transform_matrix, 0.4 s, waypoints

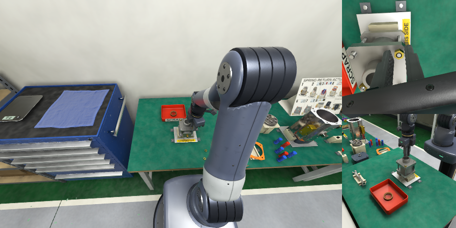R 423 -4 142, 0 0 -100, -97 -25 0, 20. Base. Head -3 50. Camera 18 149 753, 64 -3 -77, -5 -100 0
matrix: 0.245 -0.969 0.004 0.423 -0.969 -0.245 -0.002 -0.004 0.003 -0.004 -1.000 0.142; gripper: 0.020
base: 0.000 0.000 0.000
head: -0.052 0.872

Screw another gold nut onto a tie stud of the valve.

matrix: 0.912 -0.410 0.004 0.423 -0.410 -0.912 0.001 -0.004 0.003 -0.003 -1.000 0.143
head: -0.050 0.870
